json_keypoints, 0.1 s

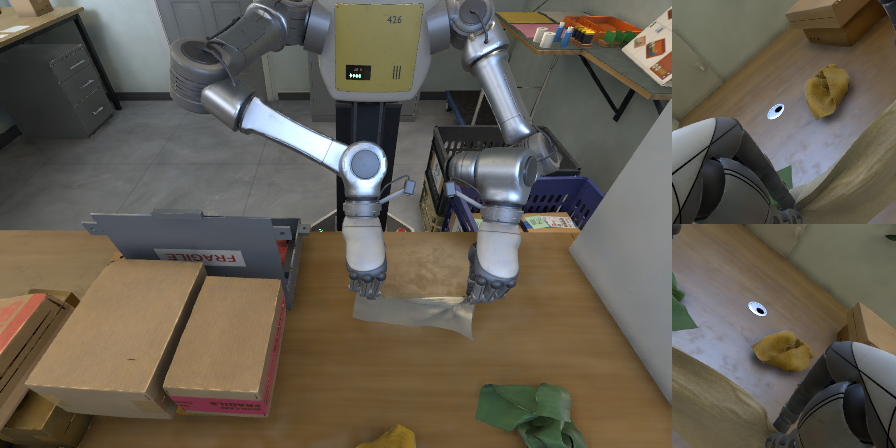R 716 -25 146, 0 0 -100, 100 4 0, 0, tips 17 43 133, 18 59 134, 7 49 68, -11 46 61. L 720 166 143, 0 0 -100, -99 12 0, 0, tips 17 -43 133, 18 -58 134, 7 -49 68, -11 -47 60. Base. Camera 1099 -71 682, -72 -3 -69, -3 100 -1
{"right": {"points": [715.8, -25.4, 266.4, 705.6, -25.8, 146.4, 725.6, -25.0, 146.4], "thumb": [17.4, 43.2, 133.2], "index": [17.6, 59.3, 134.5], "middle": [7.0, 48.6, 67.8], "ring": [-10.6, 46.5, 60.8]}, "left": {"points": [719.8, 166.2, 263.1, 709.9, 167.2, 143.1, 729.7, 164.7, 143.1], "thumb": [17.3, -42.7, 133.2], "index": [17.7, -58.5, 134.3], "middle": [6.9, -48.8, 67.5], "ring": [-10.7, -47.1, 60.0]}, "base": [0.0, 0.0, 0.000]}

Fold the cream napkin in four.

{"right": {"points": [720.4, -25.7, 258.6, 711.0, -26.0, 138.6, 731.0, -25.2, 138.6], "thumb": [18.0, 54.4, 129.2], "index": [19.5, 49.1, 130.8], "middle": [7.0, 48.7, 67.8]}, "left": {"points": [724.5, 166.3, 255.4, 715.5, 167.2, 135.3, 735.4, 164.8, 135.5], "thumb": [17.3, -51.6, 130.6], "index": [18.7, -50.6, 131.3], "middle": [6.8, -48.3, 67.8], "ring": [-10.6, -47.2, 60.0]}, "base": [0.0, 0.1, 0.000]}
